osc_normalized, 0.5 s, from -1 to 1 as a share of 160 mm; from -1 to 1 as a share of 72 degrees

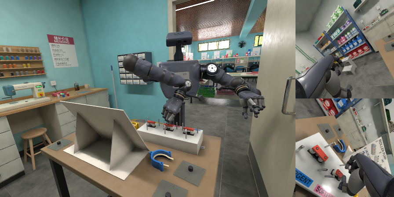R 447 -139 104, -18 -33 -93, 88 -48 0, 11, tips 17 28 106, 17 66 108, 7 43 73, -10 40 66, -22 40 58. L 537 218 153, 46 -6 -89, -88 12 -46, 41, tips 15 -8 117, 15 -85 119, 6 -43 74, -10 -40 66, -21 -39 59. Base. Camera 1115 -228 415, -97 -2 -25, -1 100 -7

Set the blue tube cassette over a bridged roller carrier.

[0.532, -0.196, 0.105, 0.061, -0.036, -0.011, 0.76, 0.000, 0.000, 0.000, 0.000, 0.000, 0.000, 0.000, 0.000, 0.000, 0.000, 0.000, 0.000, 0.002, -0.004, 0.007, 0.000, 0.000, 0.000, 0.000, 0.000, 0.000, 0.14, 0.000, 0.000, 0.000, 0.000, 0.000, 0.000, 0.000, 0.000, 0.000, 0.000, 0.000, 0.000, 0.000, 0.000, 0.000, 0.000, 0.000, 0.000]
